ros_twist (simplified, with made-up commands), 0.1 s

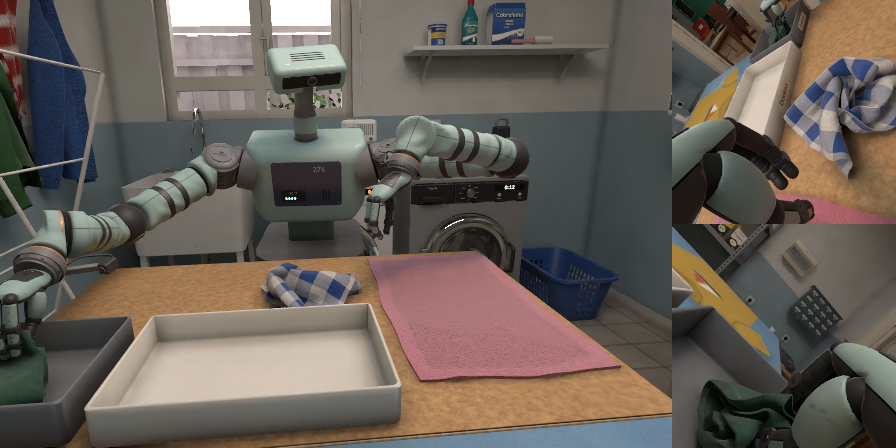R 797 -344 879, 48 1 -88, 88 2 48, 3, tips 11 19 104, 17 34 102, 5 35 103. L 496 162 942, 0 0 -100, -75 67 0, 20, tips 13 -23 104, 18 -56 105, 4 -56 105. Base. Camera 1268 70 1161, -97 1 -25, 1 100 -2

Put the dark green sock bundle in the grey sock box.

right_twist: {linear: {x: -0.049, y: 0.000, z: -0.042}, angular: {x: 0.01, y: 0.35, z: 0.00}}
right_gripper: {position: 0.000}
right_thumb: {thumb_x: 0.000, thumb_y: 0.000, thumb_z: 0.000}
right_index: {index_x: 0.000, index_y: 0.000, index_z: 0.000}
right_middle: {middle_x: 0.000, middle_y: 0.000, middle_z: 0.000}
left_twist: {linear: {x: 0.000, y: 0.000, z: 0.000}, angular: {x: 0.00, y: 0.00, z: 0.00}}
left_gripper: {position: 0.021}
left_thumb: {thumb_x: 0.000, thumb_y: 0.000, thumb_z: 0.000}
left_index: {index_x: 0.000, index_y: 0.000, index_z: 0.000}
left_middle: {middle_x: 0.000, middle_y: 0.000, middle_z: 0.000}
cmd_vel: {linear: {x: 0.000, y: 0.000}, angular: {z: 0.00}}
